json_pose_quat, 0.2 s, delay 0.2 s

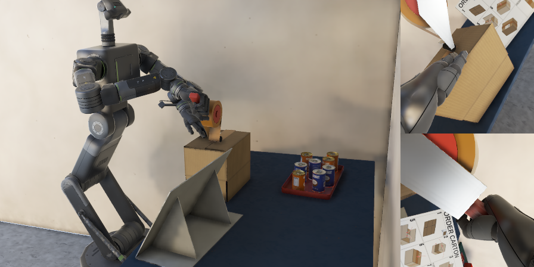R 611 -331 1116, 36 -54 -76, 91 37 17, 0, tips 38 65 101, 20 41 66, 5 40 65, -10 36 62, -23 34 59. L 452 -83 948, 13 -7 -99, -86 48 -15, 32, tips 55 -104 74, 27 -146 94, 4 -156 99, -18 -145 97, -40 -122 85. Base. Camera 1307 -1850 1592, -40 87 -30, 91 41 -4
{"right": {"position": [0.611, -0.331, 1.116], "rotation": [0.326, 0.549, 0.760, -0.121], "gripper": 0.000, "thumb": [0.038, 0.065, 0.101], "index": [0.020, 0.041, 0.066], "middle": [0.005, 0.040, 0.065], "ring": [-0.010, 0.036, 0.062], "little": [-0.023, 0.034, 0.059]}, "left": {"position": [0.452, -0.083, 0.948], "rotation": [0.040, -0.504, 0.861, -0.061], "gripper": 0.032, "thumb": [0.055, -0.104, 0.074], "index": [0.027, -0.146, 0.094], "middle": [0.004, -0.156, 0.099], "ring": [-0.018, -0.145, 0.097], "little": [-0.040, -0.122, 0.085]}, "base": [0.000, 0.000, 0.000]}

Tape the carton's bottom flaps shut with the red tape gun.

{"right": {"position": [0.610, -0.353, 1.109], "rotation": [0.319, 0.553, 0.762, -0.113], "thumb": [0.034, 0.072, 0.097], "index": [0.021, 0.045, 0.053], "middle": [0.006, 0.047, 0.057], "ring": [-0.010, 0.042, 0.050], "little": [-0.022, 0.039, 0.044]}, "left": {"position": [0.450, -0.082, 0.942], "rotation": [0.029, -0.505, 0.861, -0.047], "gripper": 0.015, "index": [0.027, -0.143, 0.097], "middle": [0.005, -0.143, 0.112], "ring": [-0.018, -0.143, 0.100]}}
